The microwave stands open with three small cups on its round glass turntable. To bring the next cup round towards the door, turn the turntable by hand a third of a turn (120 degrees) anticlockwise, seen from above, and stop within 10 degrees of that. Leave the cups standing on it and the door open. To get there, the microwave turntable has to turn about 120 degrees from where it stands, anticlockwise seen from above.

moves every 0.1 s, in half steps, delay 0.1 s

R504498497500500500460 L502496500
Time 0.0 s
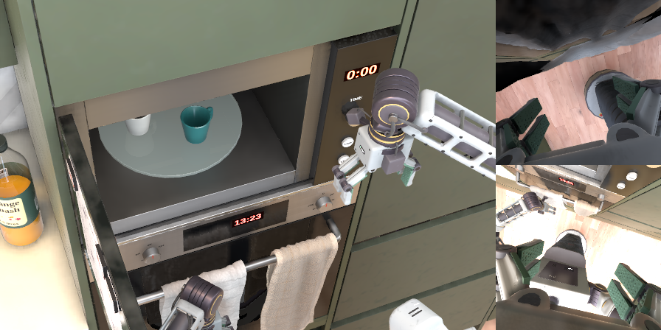C552 R567801474501600500592499538112e653792454 L490957470500600500592500538112e448909379

R496500501502498502460
R483506507505496505460e488508524
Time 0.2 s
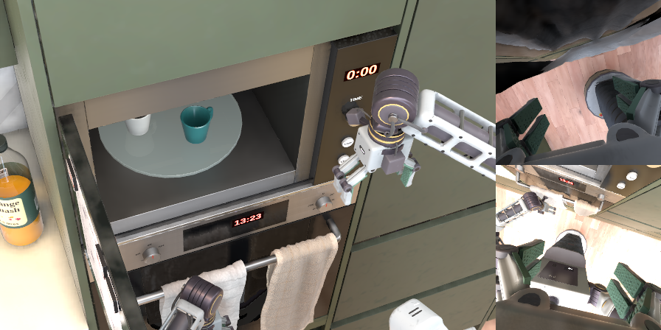C552 R567801474501600500592499538105e653792454 L490957470500600500592500538112e448909379

R457518520510494508460e479512532 L504498497
R429530533517490513460e468510526
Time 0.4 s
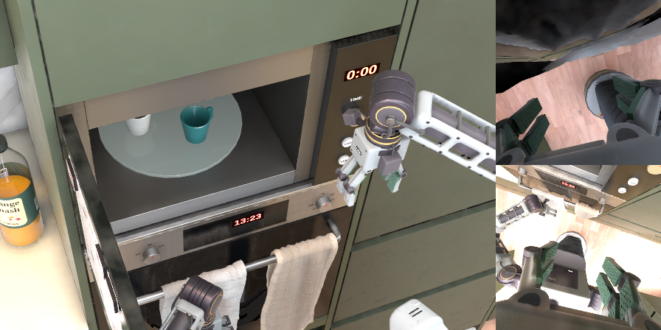C552 R564802475499600502592500540067e653792455 L490957470500600500592500538112e448909379

R407538539521486517460e462506515
R401540538524484520460e462506513
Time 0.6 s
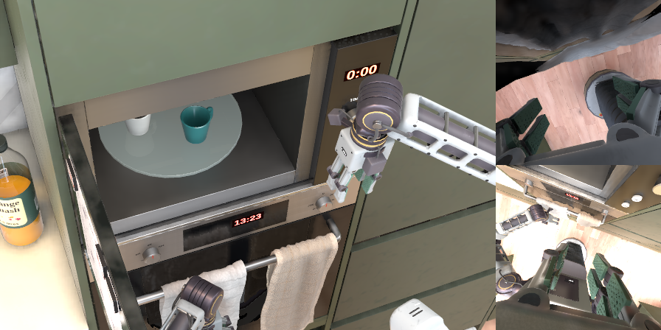C552 R555806479494599508590502544038e650793458 L491957470500600500592500538112e448909379

R403538539524484520472e464508514 L502496498
R405538539524484520500e463512521
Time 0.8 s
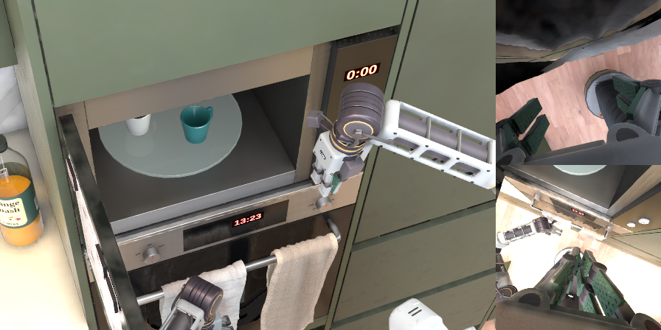C552 R545811483486598516587504549000e646794459 L490957470501600500592500538112e448909379

R408540541524484520500e462520535
R406540541524484520500e460522536
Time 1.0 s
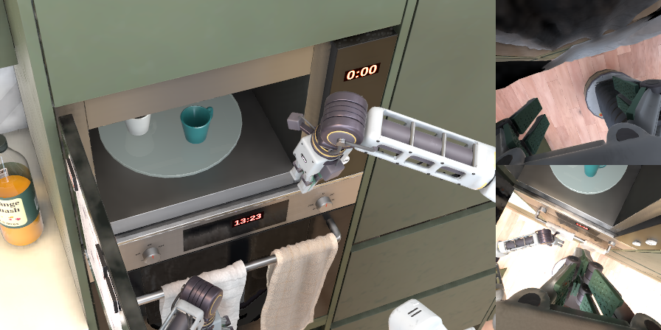C552 R534815487479595522584505554000e642795460 L490957470500600500592500538112e448909379

R404540543524484520500e460520527
R404538541524484520500e459516519
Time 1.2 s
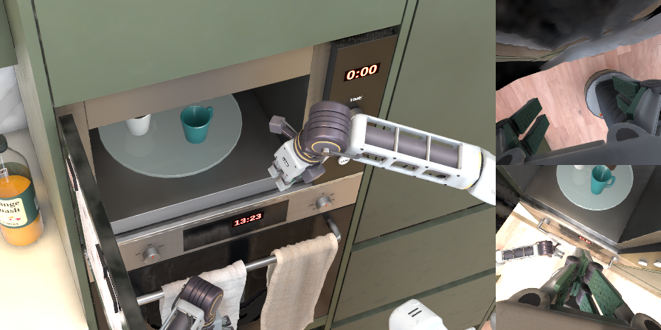C552 R524819492472592528580506559000e638797464 L491957470500600500592500538112e448910379

R405540539524484520500e458518517
R405540539524484520500e456520518
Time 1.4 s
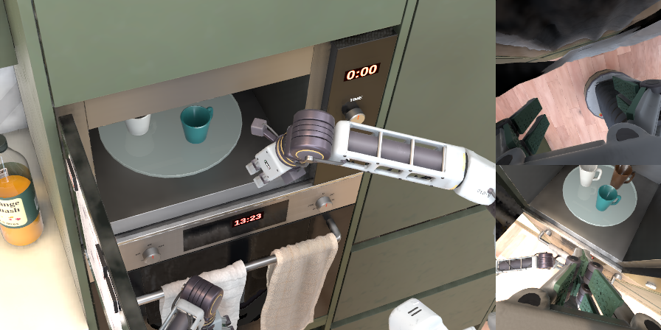C552 R514824496464587534576506565000e634798466 L490957470500600500592500538112e448909379

R406540543524484520500e454522518
R406542543524484520500e452524518
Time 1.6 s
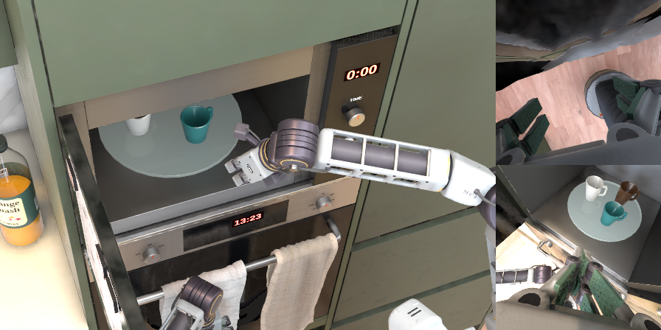C552 R504828500457582538572506569000e629800467 L490957470500600500592500538112e448909379

R408542545524484520500e450528517
R408544545524484520500
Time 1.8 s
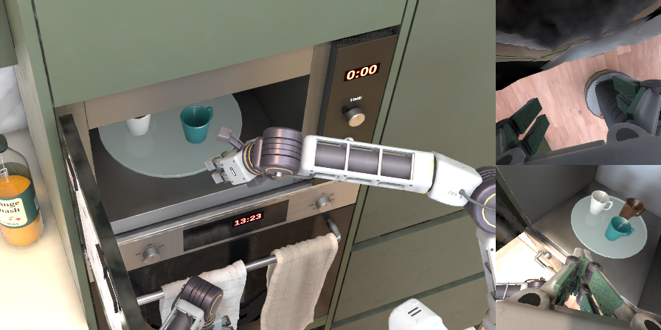C552 R494833505449575542568505574000e624802469 L490957470500600500592500538112e448909379

R414542542524484520500
R421542538522484519500
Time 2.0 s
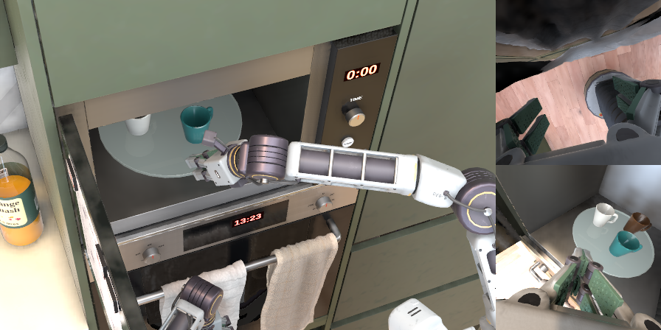C552 R484838509442569544563503578000e619805470 L490957470500600500592500538112e448909379

R441532533517488515500
R463522523512492510500
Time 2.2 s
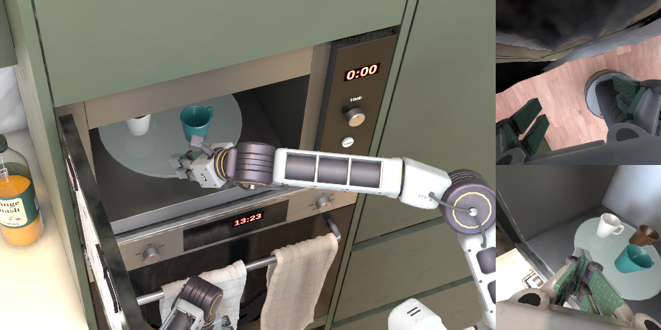C552 R476842513436562545558501581000e614809472 L490957470501600500592500538112e448909379

R486510511507496507500
R498502502
